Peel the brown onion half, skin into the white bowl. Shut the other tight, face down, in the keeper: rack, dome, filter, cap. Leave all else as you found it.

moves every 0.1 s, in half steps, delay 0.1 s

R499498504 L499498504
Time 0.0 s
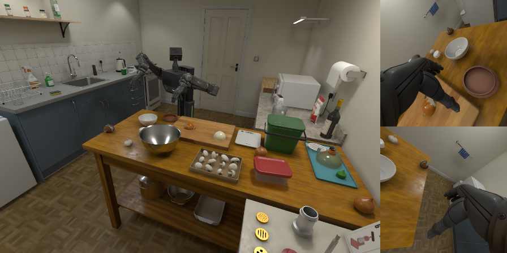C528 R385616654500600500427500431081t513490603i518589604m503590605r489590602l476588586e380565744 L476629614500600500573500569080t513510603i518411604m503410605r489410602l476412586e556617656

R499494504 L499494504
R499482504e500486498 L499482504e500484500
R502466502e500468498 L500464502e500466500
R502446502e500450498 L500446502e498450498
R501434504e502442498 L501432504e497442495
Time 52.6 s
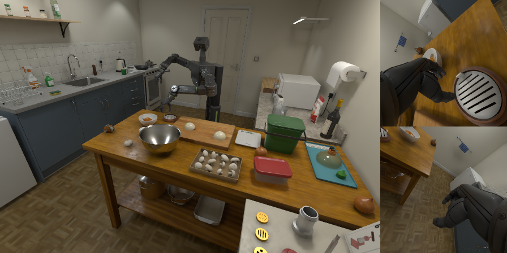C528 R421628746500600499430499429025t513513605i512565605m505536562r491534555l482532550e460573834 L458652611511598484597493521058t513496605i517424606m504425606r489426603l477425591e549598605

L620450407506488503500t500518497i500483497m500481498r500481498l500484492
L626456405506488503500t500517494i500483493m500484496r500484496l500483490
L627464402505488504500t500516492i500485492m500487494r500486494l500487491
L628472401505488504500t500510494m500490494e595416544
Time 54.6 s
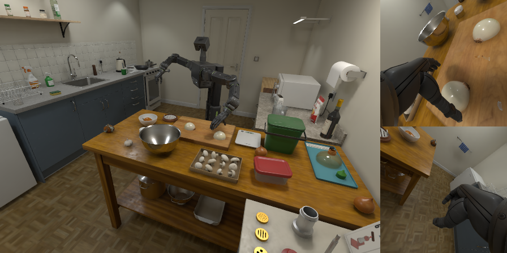C528 R421628745500600500430499429025t513513605i512565605m505536562r491534555l482532550e460573834 L554650536500600500587500549080t513523597i517399597m504398598r489398595l477404579e586588617

L507512496
hold
hold
hold
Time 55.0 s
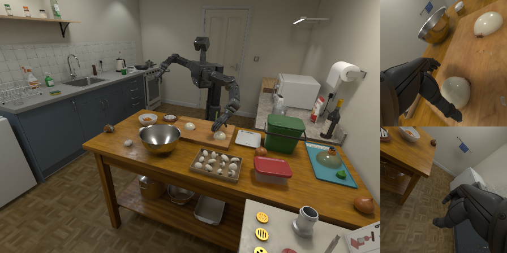C528 R421628746500600500430499429025t513513605i512565605m505536562r491534555l482532550e460573834 L555653535500600500587500549080t513523597i517399597m504398598r489398595l477404579e583591615

L503508501499502498500t500498501i500503502m500503502r500502502l499506505
L505518497500504500500t500494503i500505503m500505503r500505503l500511508
L509534495500506500500i500505503m500505503r500505503e473532487
L508544493500506500500i500505503m500505503r500505503e465542485
L507550496i500504503m500504503r500504503l500503502e468544488
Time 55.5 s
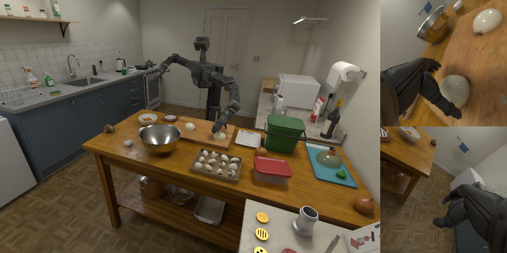C528 R421628746500600500430499429025t513513605i512565605m505536562r491534555l482532550e460573834 L556655534500600500588500548080t513519599i517403599m504403601r489402597l477413586e581593614

L504548498t500499501i500504503m500504503r500504503l500504502e469540489
L503536501t500498501i500505503m500505503r500505503e478532494
L501522502t500496502i500507503m500506502r500506502l500503502e485522497
Lt500495503i500506503m500506501r500506501e494514497
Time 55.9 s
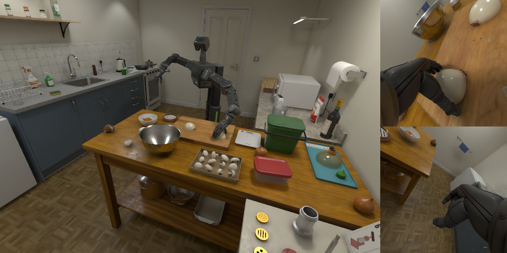C528 R421628745500600500430500429025t513513605i512565605m505536562r491534555l482532550e460573834 L556664533500600500589500546080t513516600i517407603m504408604r489407601l477417589e576600612

Lt500496502i500505501m500505500r500505501l500502501
Lt500496502m500505500r500506500l500505502
Lt500495502i501500500m500506500r500506500l500505502
Lt500501500m500506500r500505500
